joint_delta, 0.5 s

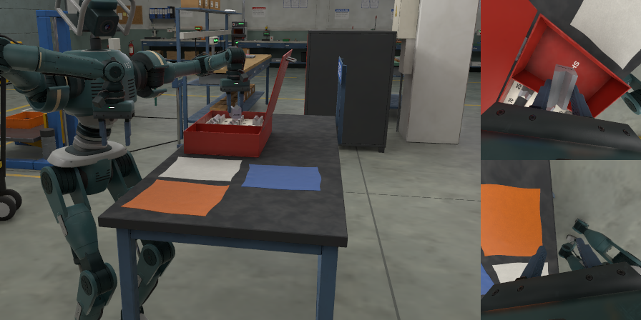R joints 122 47 -113 127 -72 79 -56, 345 -162 161, 0 0 -100, -76 -65 0, 59. L joints 80 98 -66 122 98 -101 -13, 304 432 175, 1 0 -100, -62 -79 0, 36. Torso joints 385. Base. Camera 1499 -964 503, -62 74 -28, 77 64 1

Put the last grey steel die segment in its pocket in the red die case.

R500501500501500500500500 L508603474426491509211464 B500500500
